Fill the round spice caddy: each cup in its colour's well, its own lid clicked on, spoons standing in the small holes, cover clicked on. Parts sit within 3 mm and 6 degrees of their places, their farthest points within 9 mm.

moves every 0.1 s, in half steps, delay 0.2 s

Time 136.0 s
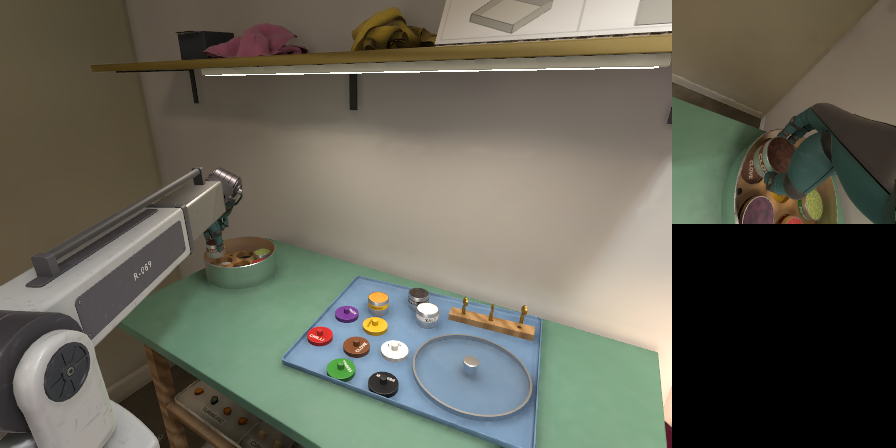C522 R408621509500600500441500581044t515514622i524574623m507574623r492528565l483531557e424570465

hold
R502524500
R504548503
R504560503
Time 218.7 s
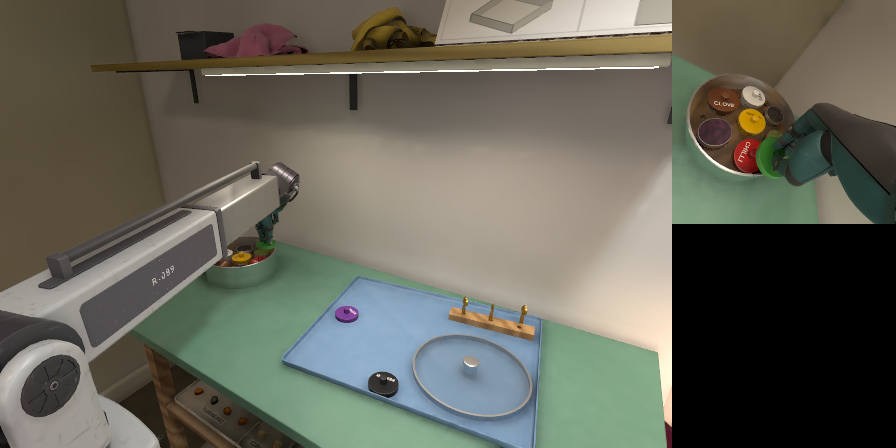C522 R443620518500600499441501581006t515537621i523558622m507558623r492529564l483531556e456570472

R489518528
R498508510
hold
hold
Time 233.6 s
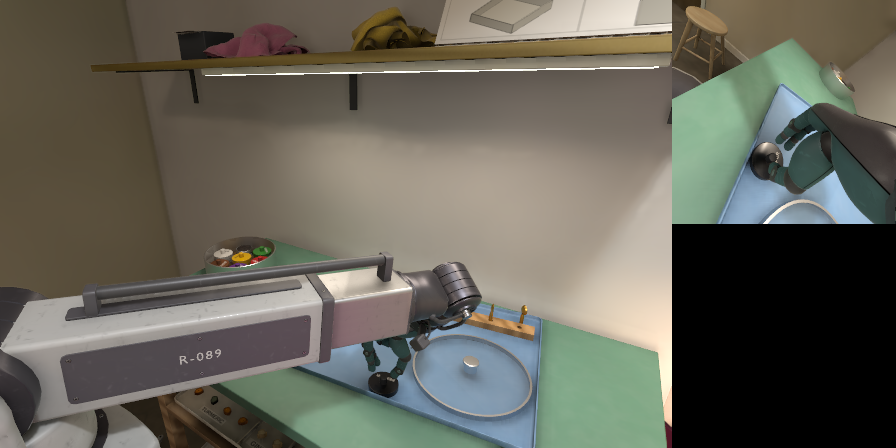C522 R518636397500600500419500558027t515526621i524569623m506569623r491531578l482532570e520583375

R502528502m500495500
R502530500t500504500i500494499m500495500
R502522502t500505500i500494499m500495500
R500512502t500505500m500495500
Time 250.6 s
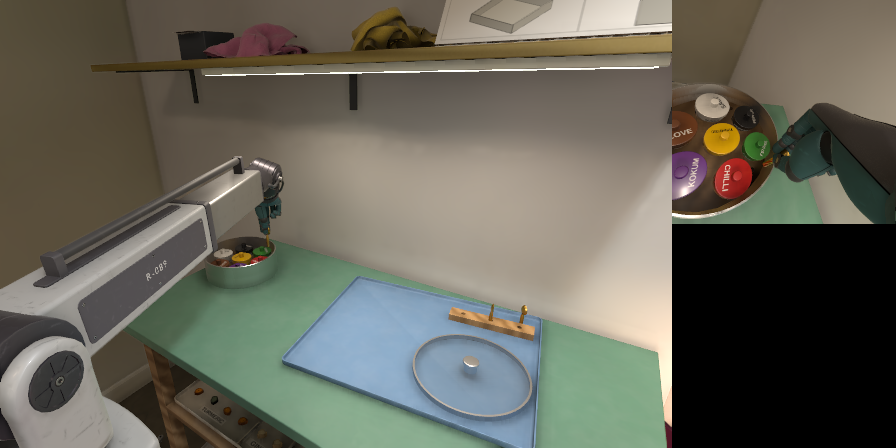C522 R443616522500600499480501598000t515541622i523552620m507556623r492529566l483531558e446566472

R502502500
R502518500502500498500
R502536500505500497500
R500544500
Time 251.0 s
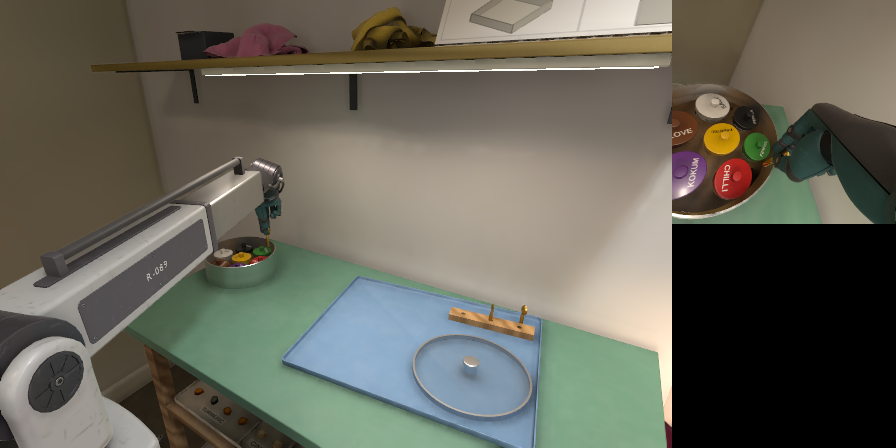C522 R443617522500600500479500598000t515541622i523552620m507556623r492529566l483531558e446567471

R500542498
R502532500
R502520500
R502508500
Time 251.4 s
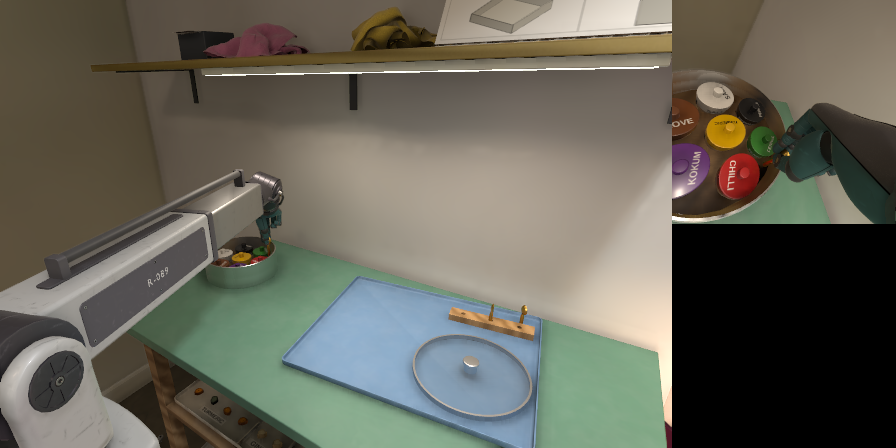C522 R443625521501600502479498598000t515541622i523552620m507556623r492529566l483531558e446574470

Rt497505498r500501498
hold
hold
hold
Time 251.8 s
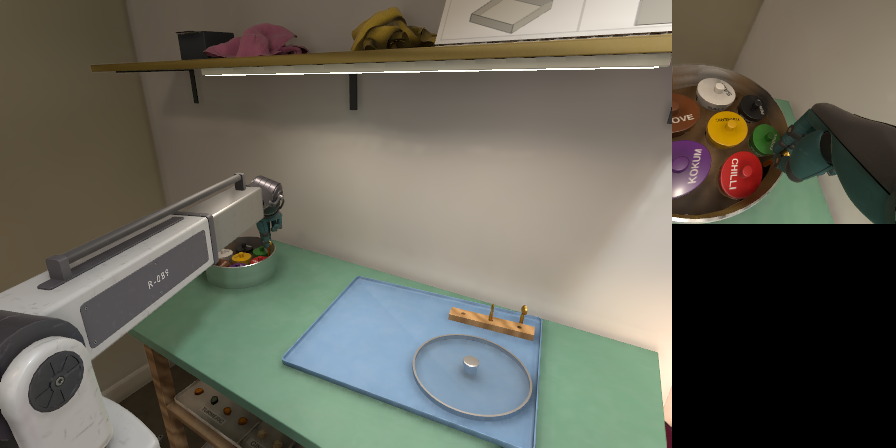C522 R443627522502600502479498598000t515541622i523552620m507556623r492529566l483531558e446576470

hold
R502500498
hold
hold
hold
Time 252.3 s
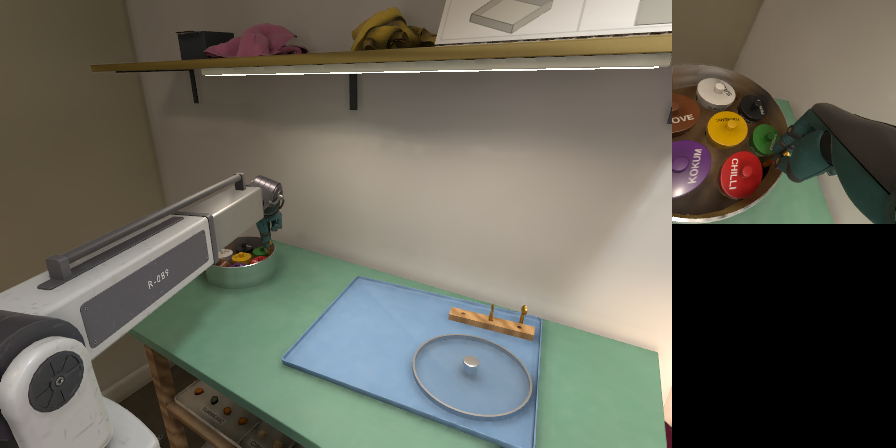C522 R443627522502600502479498598000t515541622i523552620m507556623r492529566l483531558e446576470

R502502500
R502506500
R500510500
R500512500
R500512502
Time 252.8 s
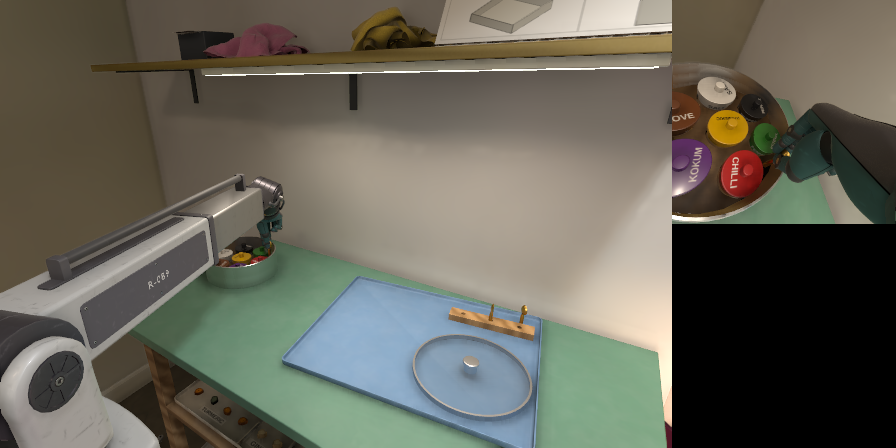C522 R443628521502600502479498598000t515541622i523552620m507556623r492529566l483531558e446577470

R500510502
R502510502
R502510502
R502510500
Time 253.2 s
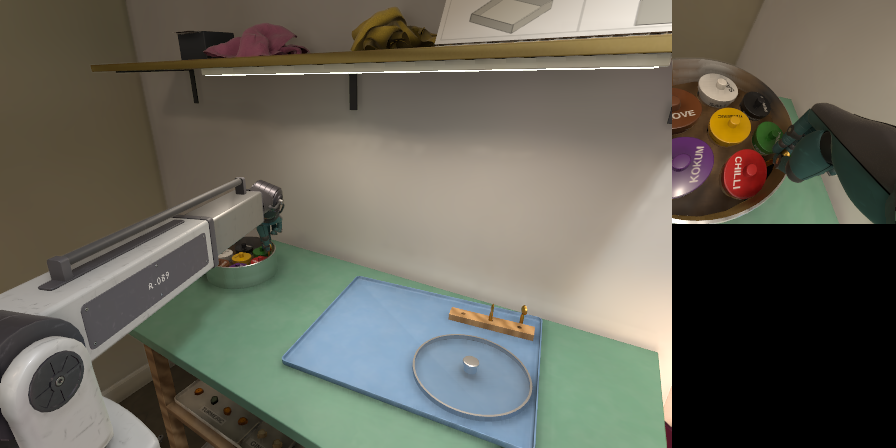C522 R443630522502600502479498598000t515541622i523552620m507556623r492529566l483531558e445579470

R500510498
R503508496
R503506496
hold
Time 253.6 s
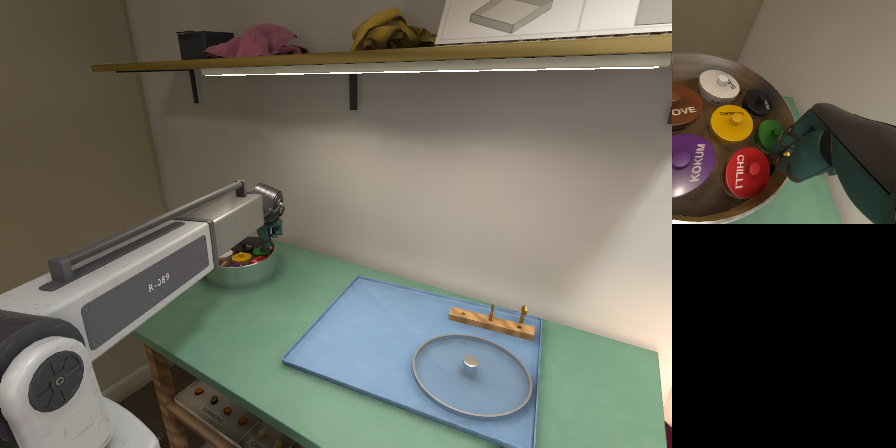C522 R443632522502600502479498598000t515541622i523552620m507556623r492529566l483531558e445581470

hold
R500502500t499505498
Rt499502499m500497499r500500499
R502502500t500499500m500501500r500500501l501500500
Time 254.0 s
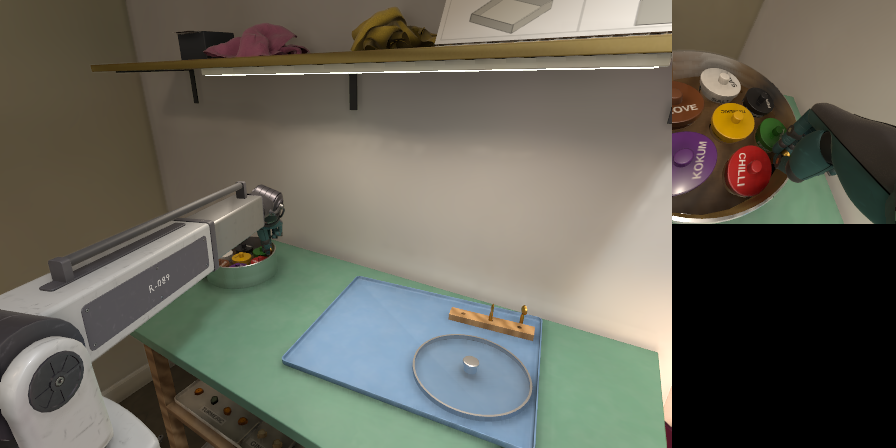C522 R443633521502600502479498598000t515541622i523552620m507556623r492529566l483531558e446581470

R502502500i500501500r499500500l500500499
Rm500501500r500500499l499500500
R502502500t500499500i500502501m500501500r500500499l500500501
R502502500t500498500i500503501m500502500l500500501
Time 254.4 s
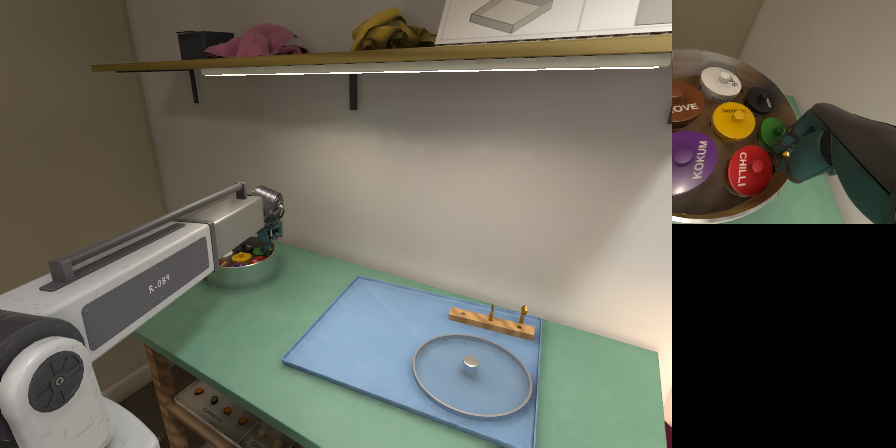C522 R443634521502600502479498598000t515539622i523552620m507557624r492529566l483531557e446582470

Rt500494500i500507502m500505500r500500502l500500502
Rt500491500i500509502m500506499r500500505l500500506
Rt500490500m500504499r500499506l500500509
Rt501491500r500500506l500500505
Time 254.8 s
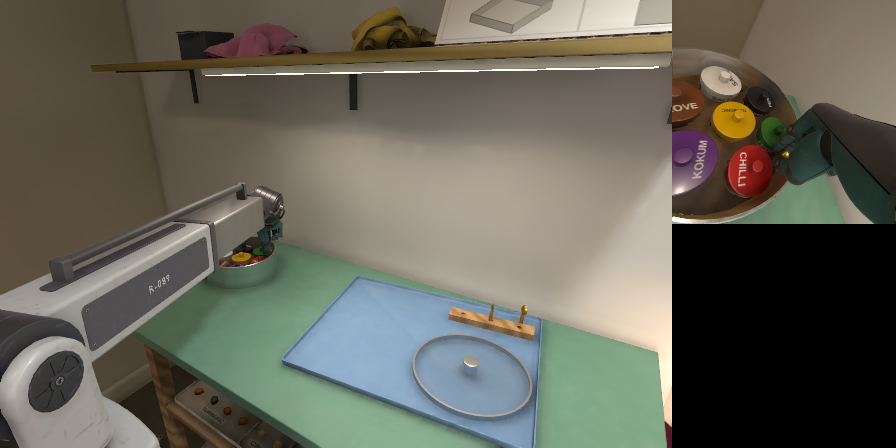C522 R443634521502600502479498598007t514537622i523557622m507561624r492529567l482531558e446582470

Rr499500504l500500505
Rt501495501r499501503l500500504
R502494498t501494501i500504500m500502500
R505470497t501493501i500505500m500503500r500501502l500501502
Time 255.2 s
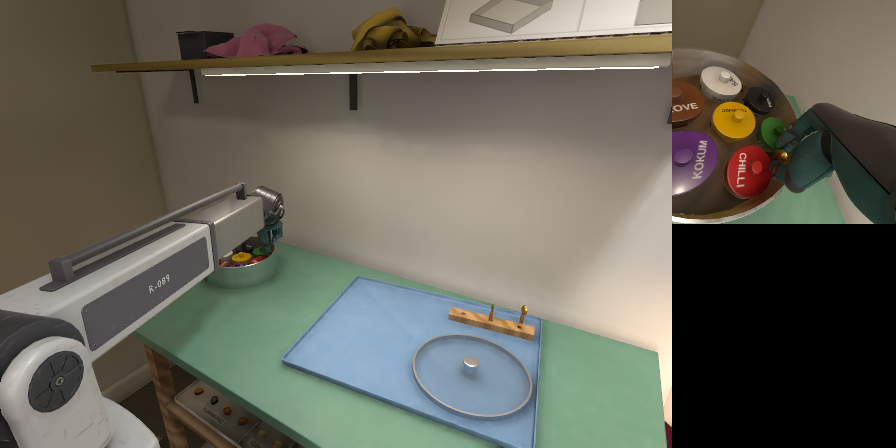C522 R443634521502600502479498598019t515529621i523562623m507564623r492529574l482531566e446582470

R516444493502502500500t500498500r500501502l500501502
R547426478502504500500t499503500
R580426459500506500500r500501501l500501502
R609448446498512502500
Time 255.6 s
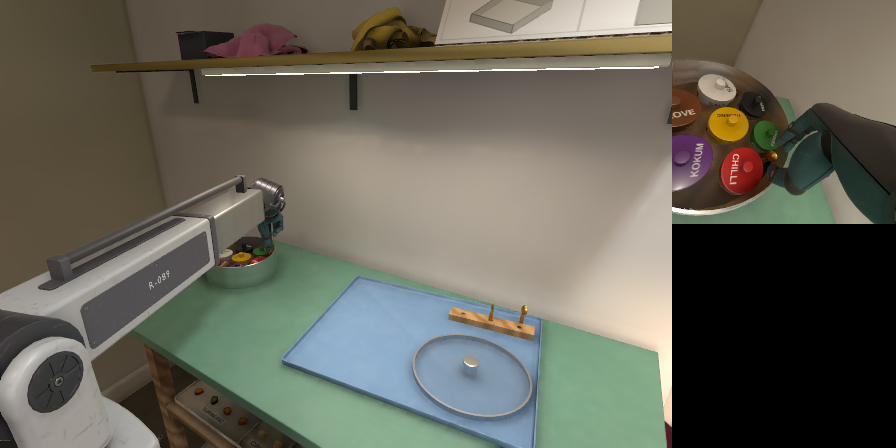C522 R445626520502600503479497598028t516524622i523567623m507566623r491530577l482531569e446577469

R624474441498518502500
R629494437500522500500t500501500
R629502437500524500500
R629508436498526500500
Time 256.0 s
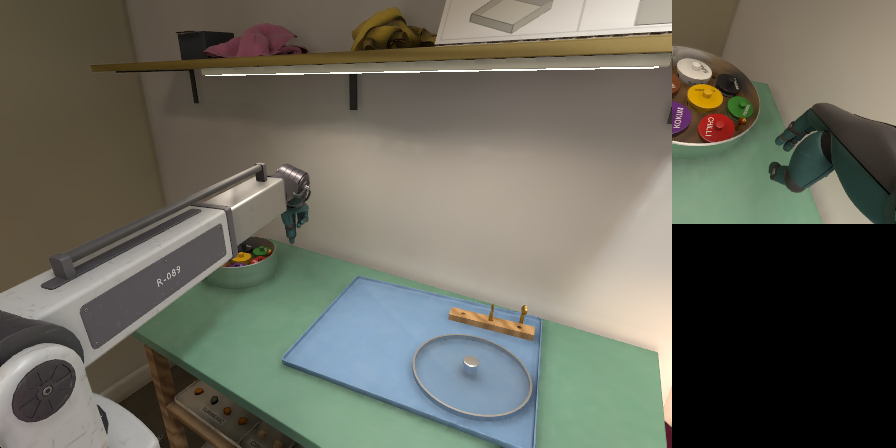C522 R467617509501600502489498599024t515527622i523567623m507567623r491531578l482532570e461568459

R629508437498526500500
R629508437498524500500
R629508437498524500500
R627508437498524500500
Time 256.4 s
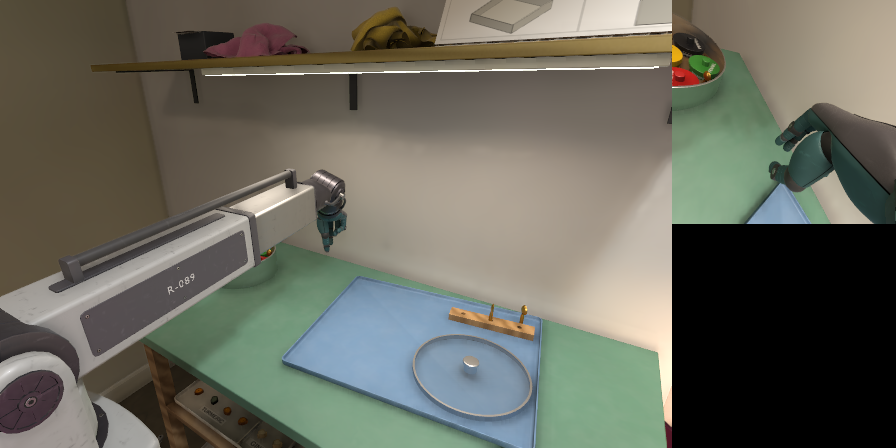C522 R493618495501600502507498600024t515528622i523567623m507567623r491531578l482532570e479568447

R629508437500524498500
R629508437500524498500
R627508437498524500500
R627508437498526500500
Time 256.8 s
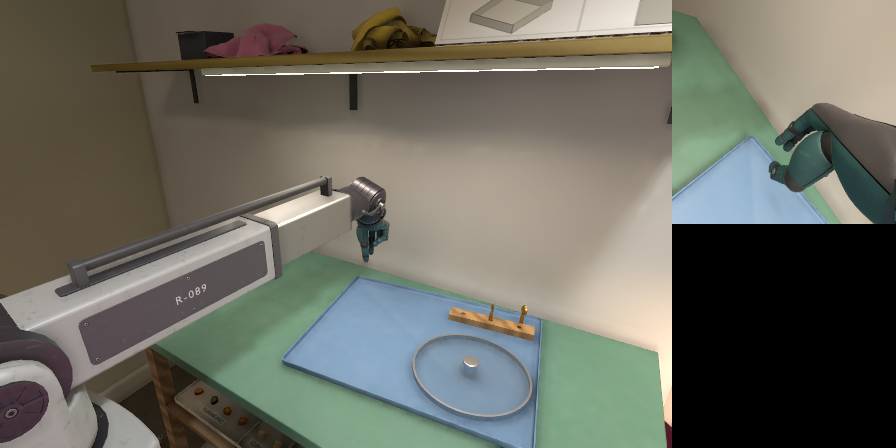C522 R520620482501600502524498597024t515528622i523567623m507567623r491531578l482532570e498570436

R627508437498526500500
R625508439498524500500
R627508439498524500500
R627508437498524500500
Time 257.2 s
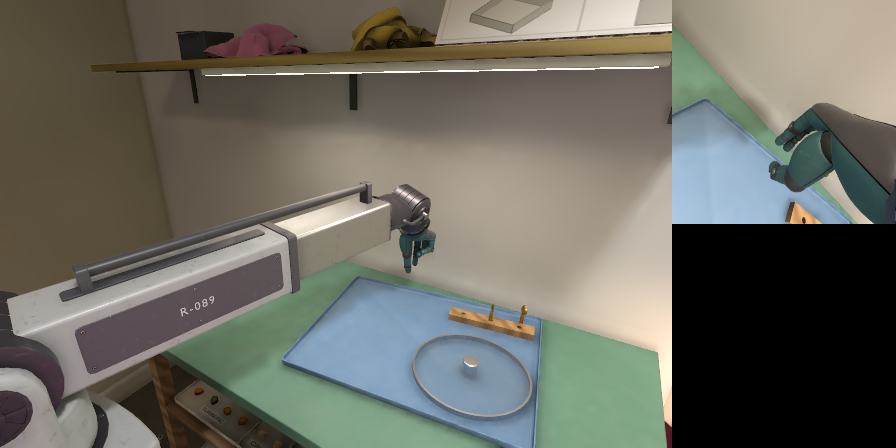C522 R546621468500600501541499591024t515528622i523567623m507567623r491531578l482532570e517571426

R627508437498524498500
R627508437500524498500
R627508439500524500500
R625508439498520500500
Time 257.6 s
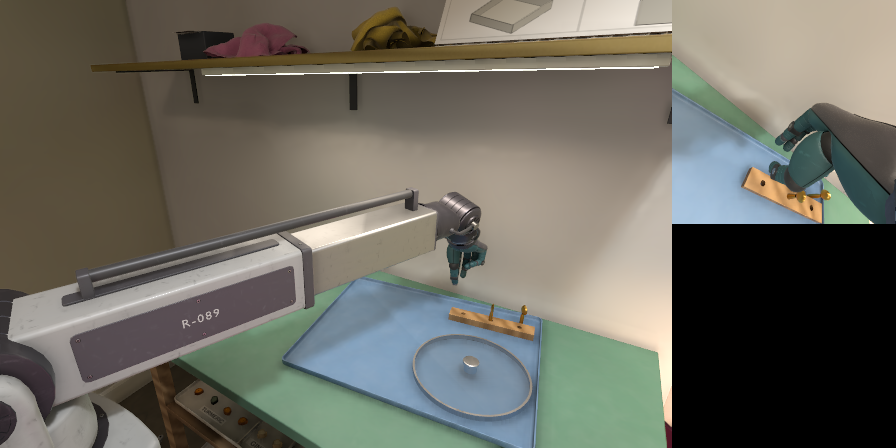C522 R569622457500600500554500584024t515528622i523567623m507567623r491531578l482532570e537572418

R615510445498516498500
R587512458
R558512472500504498500
R529506487
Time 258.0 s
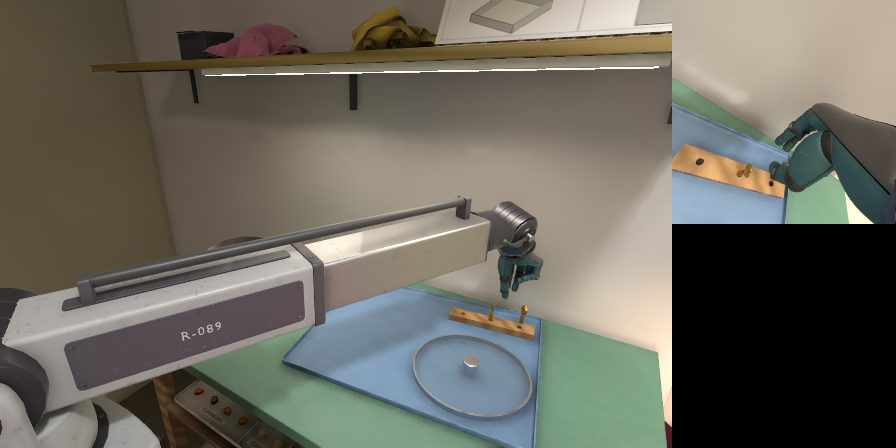C522 R597625443500600500566500575024t515528622i523567623m507567623r491531578l482532570e558573409

hold
hold
hold
hold
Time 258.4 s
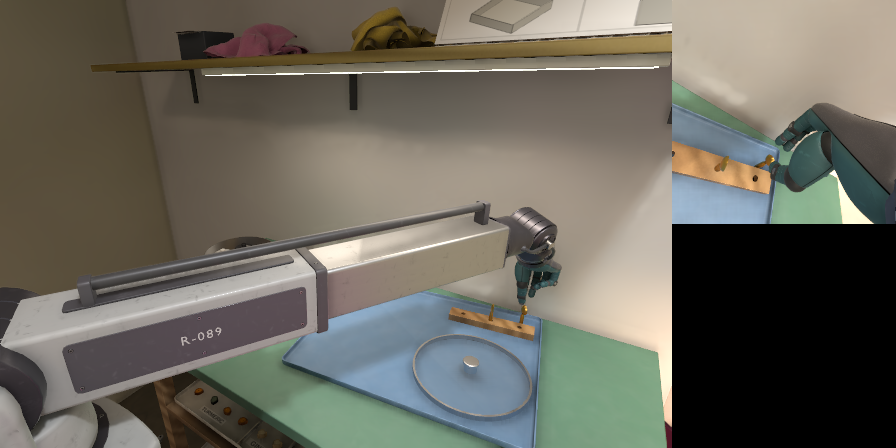C522 R603626440500600500567500574024t515528622i523567623m507567623r491531578l482532570e565575406

hold
R497500504
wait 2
R498502502i500499500
R498520502t500504500i500492499m500496500
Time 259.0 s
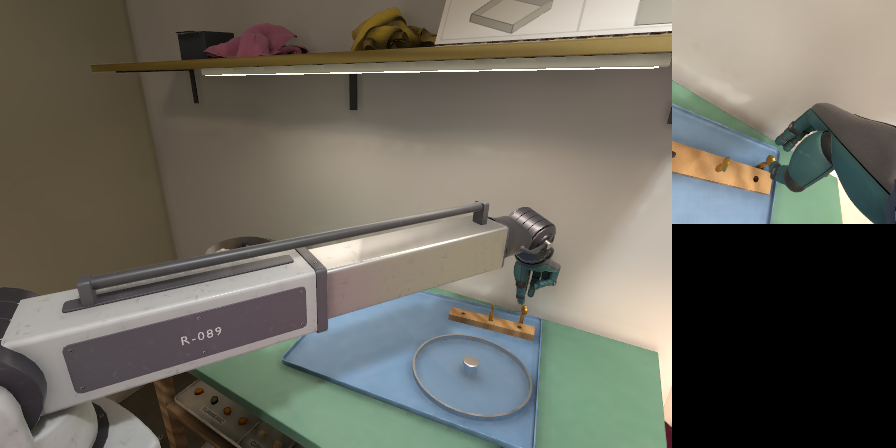C522 R602626440500600500567499574024t515528622i523567623m507567623r491531578l482532570e564575406

R498540502t500505500i500491499m500495500
R500544502t500505500m500495500
R500532502t500505500i500495499m500495500
R500516502t500505500i500496499m500495500
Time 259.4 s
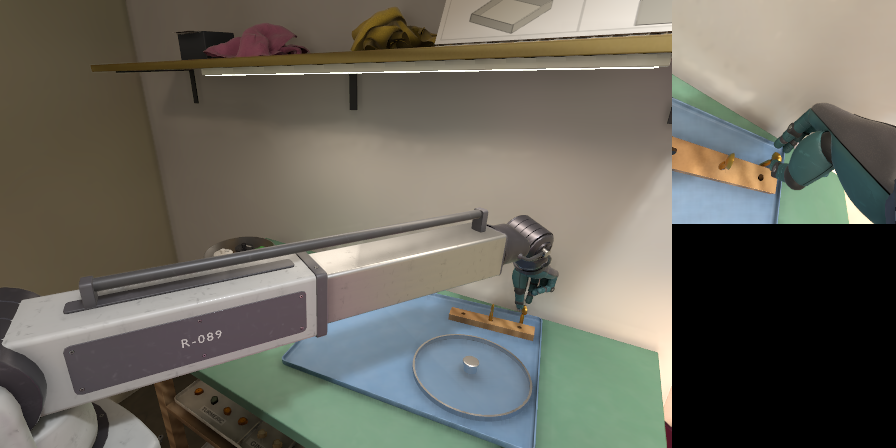C522 R602630440500600500567499574016t515531622i523561623m507564623r491531578l482532570e564579406

Rt500504500i500496499m500495500
Rt500505500i500496499m500495500
Rt500505500m500495500
R500500500t500505500i500498499m499495500
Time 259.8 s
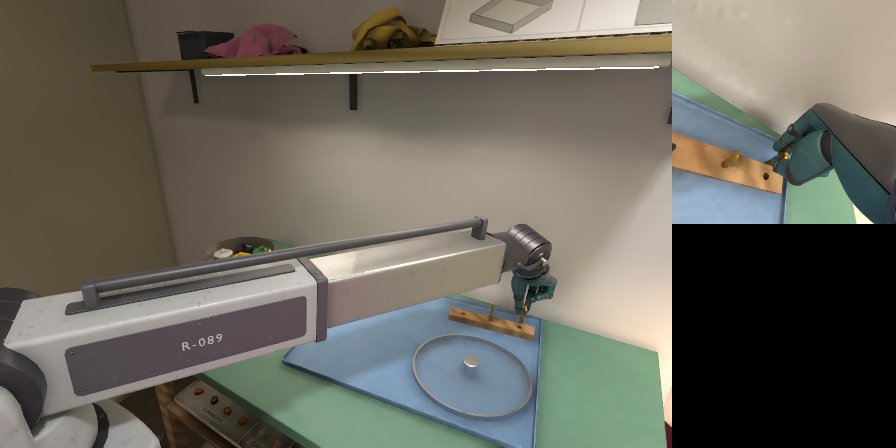C522 R602635440500600501567499574005t515536622i523555621m507558623r491531578l482532570e564582407

Rt500503499i499500500m499498499
Rt500507496i500498499m499496497r500499496l501500498
R498502502t500508496l502499496
Ri500497499m500494497r500499496
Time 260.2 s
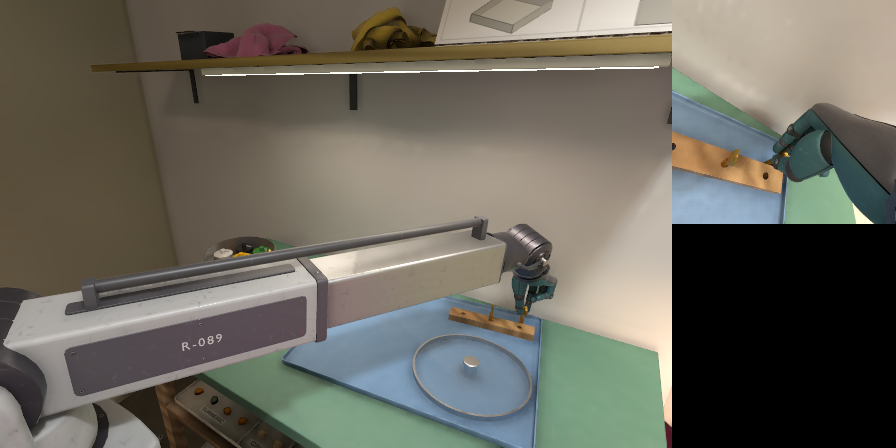C522 R602635440500600500567499574000t515539623i523553621m506555624r491531578l482532570e564582406

Rr500499496l502499496
R500496502r500499496l501499496
R500476502t499506498r500499496
R495450503r500499496l501500497
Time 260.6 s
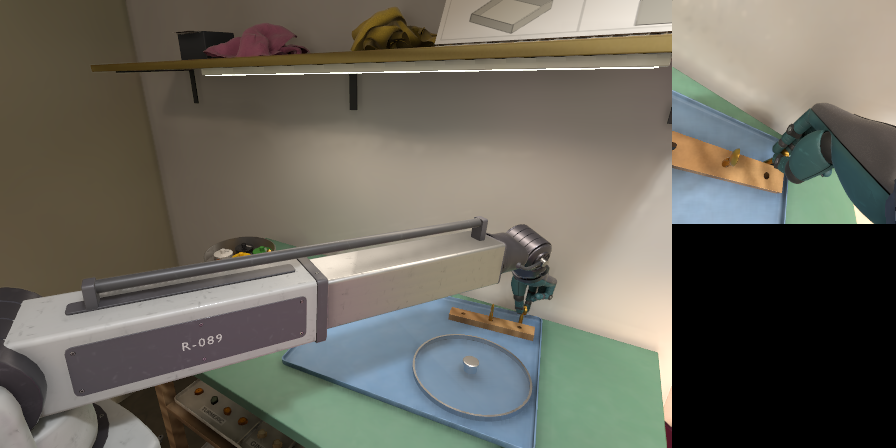C522 R602635440500600500567499574000t516540621i523551620m507555623r492530574l483531565e564583406

R481418507r500499496l501500497
R457398515500502500500
R422408525500508502500r500499496l500500498
R394430534498514502500
